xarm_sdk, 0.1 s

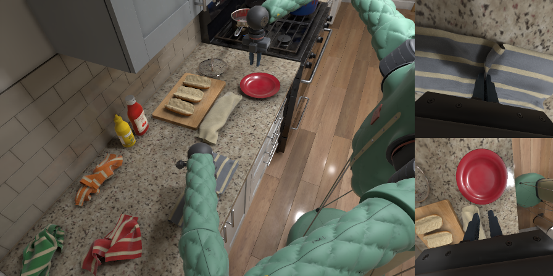R 615 -360 633, -1 0 -100, -99 15 1, 20. L 661 220 452, 0 0 -100, -14 -99 0, 3. Base. Camera 411 681 1366, 27 -58 -76, -94 -33 -8
right.set_servo_cartesian([614.7, -359.9, 633.1, 179.6, 0.1, -98.4])
right.set_gripper_position(153)
left.set_servo_cartesian([661.1, 220.4, 452.1, 179.9, -0.1, -8.3])
left.set_gripper_position(23)
base.move(0.0, 0.0, 0.0)

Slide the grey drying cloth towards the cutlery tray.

right.set_servo_cartesian([614.7, -359.9, 633.2, 179.6, 0.1, -98.4])
left.set_servo_cartesian([660.5, 220.6, 467.8, 180.0, -0.1, -8.2])
left.set_gripper_position(1)
base.move(-0.2, 0.0, 0.0)
